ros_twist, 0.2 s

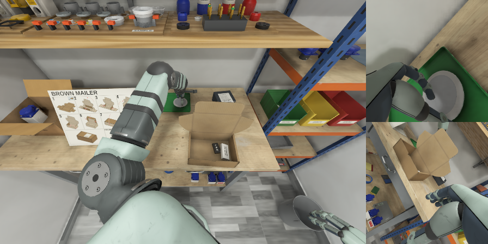R 357 -270 1059, 12 19 -97, 44 87 23, 81, tips 12 -9 104, 17 85 106, 3 88 105, -11 89 102. L 605 501 955, -2 -3 -100, -66 -75 3, 72, tips 13 14 102, 16 -27 88, 3 -115 97, -7 -22 69. Base. Head 41 52. Camera 111 49 1550, 47 41 -78, 66 -75 0

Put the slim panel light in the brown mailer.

right_twist: {linear: {x: 0.000, y: 0.000, z: 0.000}, angular: {x: 0.00, y: 0.00, z: 0.00}}
right_gripper: {position: 0.080}
right_thumb: {thumb_x: 0.000, thumb_y: 0.000, thumb_z: 0.000}
right_index: {index_x: 0.000, index_y: 0.000, index_z: 0.000}
right_middle: {middle_x: 0.000, middle_y: 0.000, middle_z: 0.000}
right_ring: {ring_x: 0.000, ring_y: 0.000, ring_z: 0.000}
left_twist: {linear: {x: 0.006, y: 0.000, z: -0.074}, angular: {x: -0.03, y: -0.02, z: 0.01}}
left_gripper: {position: 0.072}
left_thumb: {thumb_x: 0.000, thumb_y: 0.000, thumb_z: 0.000}
left_index: {index_x: 0.001, index_y: 0.003, index_z: -0.006}
left_middle: {middle_x: 0.000, middle_y: 0.000, middle_z: 0.000}
left_ring: {ring_x: 0.000, ring_y: -0.006, ring_z: -0.009}
cmd_vel: {linear: {x: 0.000, y: 0.000}, angular: {z: 0.00}}
head: {pan: 0.00, tilt: 0.00}
